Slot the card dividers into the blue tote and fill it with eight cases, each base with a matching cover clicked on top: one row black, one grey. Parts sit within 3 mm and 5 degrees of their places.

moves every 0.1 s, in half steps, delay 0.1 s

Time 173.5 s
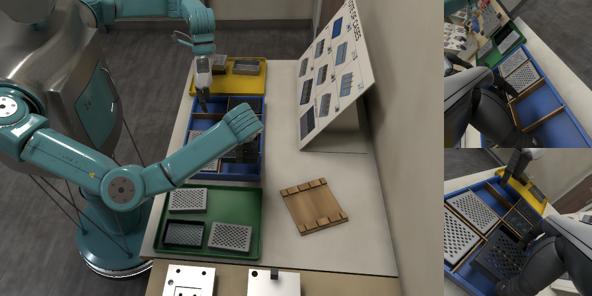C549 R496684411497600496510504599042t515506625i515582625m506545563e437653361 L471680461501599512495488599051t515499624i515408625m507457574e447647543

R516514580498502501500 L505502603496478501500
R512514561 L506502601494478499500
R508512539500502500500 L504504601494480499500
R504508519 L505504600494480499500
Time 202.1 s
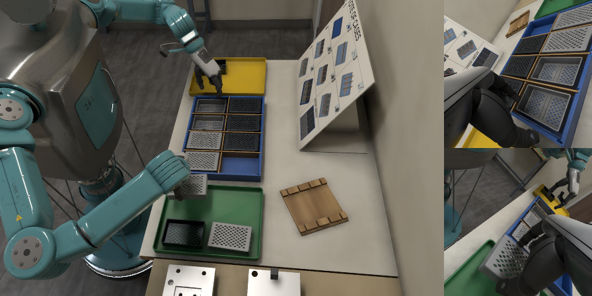C549 R457686386499600499504501600041t515509624i516585626m506544564e403651322 L474687478499600499424500565037t515489624i515418626m506457574e428659559

R520484596498504501500 L502494599502524499500
R522494600 L502500599502524499500
R522498600498504501500 L501500600500524500500
R522498600498504501500 L500500599500526500500
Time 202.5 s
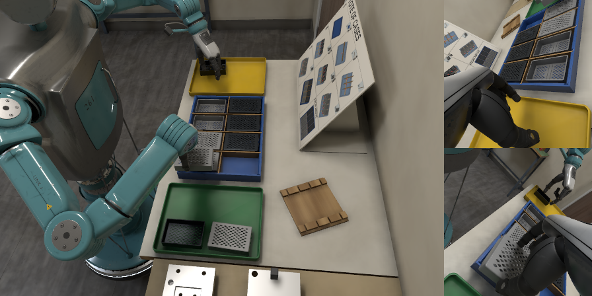C549 R462683407498600498506503600041t515509624i516585626m506545562e418654334 L474686499499600500437500578037t515489624i515418626m506457574e413646573

R522498600500504500500 L502500595500524500500
R522500600500504500500 L503500589500522500500
R522502600500504500500 L502502568502518499500
R521504598500504500500 L500500544502512499500
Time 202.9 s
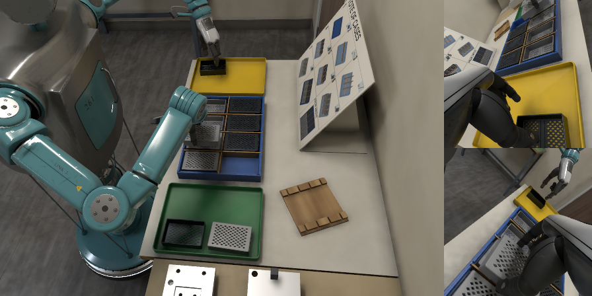C549 R466683428497600497509503600041t515509624i516585626m506545562e430656350 L474686518500600500450500587037t515489624i515418626m506457574e404635578

R519510592497504500500e540494572 L500500520500506500500
R517514582 L500500507
R513514559500502500500
R508512536
